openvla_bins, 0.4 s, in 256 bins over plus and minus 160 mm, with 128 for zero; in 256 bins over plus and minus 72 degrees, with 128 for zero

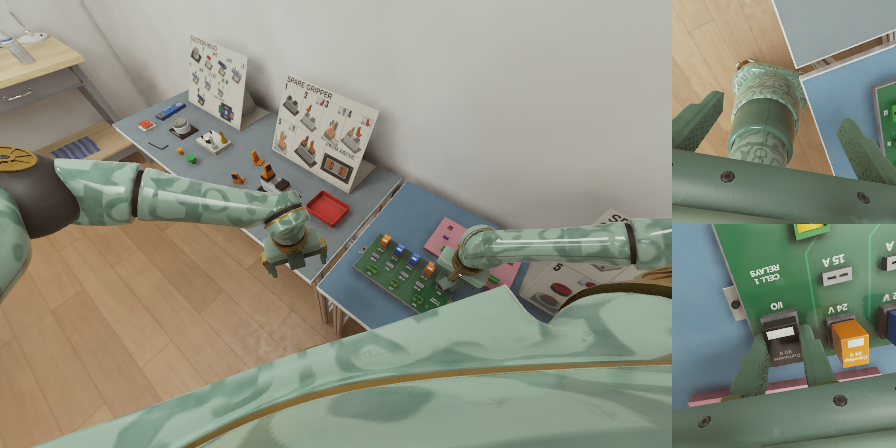R 310 164 677, 0 56 83, -78 -51 35, 29. L -90 101 588, 0 56 83, 95 -25 17, 110. Base. Camera 700, 0 -56 -83

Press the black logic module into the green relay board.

128 132 133 128 128 128 0 128 128 128 128 128 128 255 128 128 128
